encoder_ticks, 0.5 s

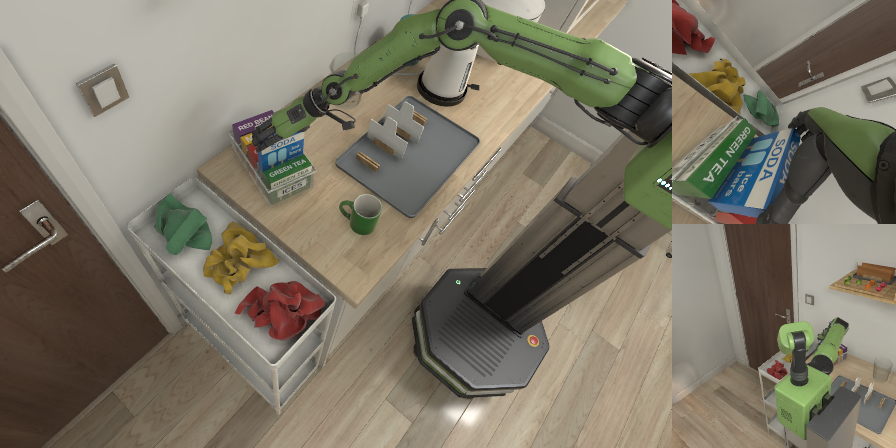R joints -63 105 59 0 103, 391 -761 195, -10 -44 -89, 97 -25 2, 96, tips 15 -19 118, 21 118 116, 4 117 119, -12 112 119. Torso joints 852. Base. Camera 928 -213 1049, -44 -28 -85, -66 75 10
1328,3244,2721,2045,3221,96,15,-19,118,21,118,116,4,117,119,-12,112,119,852,0,0,2048

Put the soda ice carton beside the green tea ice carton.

1315,3253,2721,2039,3233,96,16,-4,123,20,109,120,4,110,120,-13,112,119,794,0,0,2048
